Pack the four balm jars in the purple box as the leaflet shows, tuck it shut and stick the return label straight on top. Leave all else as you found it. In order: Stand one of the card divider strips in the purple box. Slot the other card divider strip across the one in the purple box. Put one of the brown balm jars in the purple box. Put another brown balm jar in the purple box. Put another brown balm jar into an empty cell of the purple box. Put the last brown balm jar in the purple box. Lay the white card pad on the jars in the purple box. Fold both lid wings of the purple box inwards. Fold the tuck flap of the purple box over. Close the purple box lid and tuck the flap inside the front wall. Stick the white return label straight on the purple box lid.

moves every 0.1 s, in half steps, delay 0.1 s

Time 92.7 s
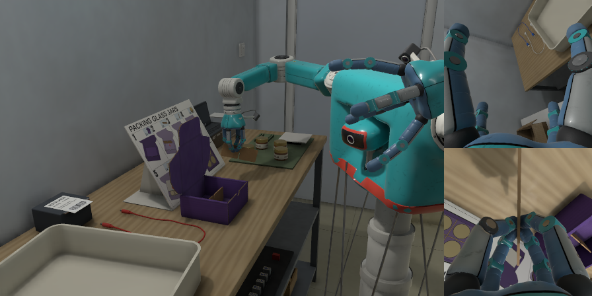C519 R508617577502600494464495407002t500493623i509500622m500508622r493500623e555556632 L542537378408536513526532591126t500573623i573500623m500427623r427500623e621581351

R499486461510430509500
R498490460510428509500
R499492457510428509500
R498494455510430509500i477499485m500477484r524499482
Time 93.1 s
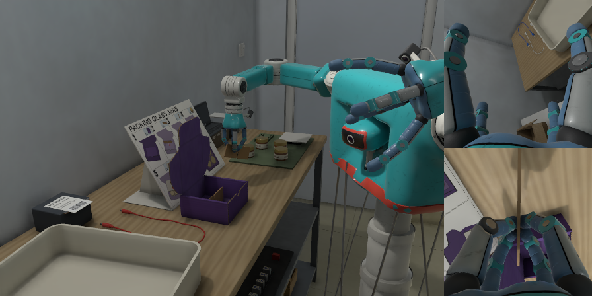C519 R507615568497600500519501402002t500493623i509500622m500508622r493500623e548559627 L542537378408536513526532591126t500573623i573500623m500427623r427500623e621581351

R495498454511430506500i477499485r524499482
R495500452513430505500i477499485r524499482
R493500449513430505500i477499485r524499482
R494502446515430504500i477499485r524499482
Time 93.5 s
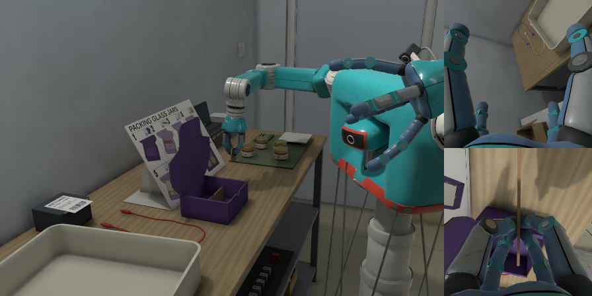C519 R505615558490599506566511426002t500493623i508500623m500508622r493500623e539562619 L542537378408536513526532591126t500573623i573500623m500427623r427500623e621581351

R493504444515430504500i478499484r524499482
R492506440516428502500i478499484r524499482
R490508437516430502500i478499484r524499482
R488510433517430504500i478498485r524499482e461502434
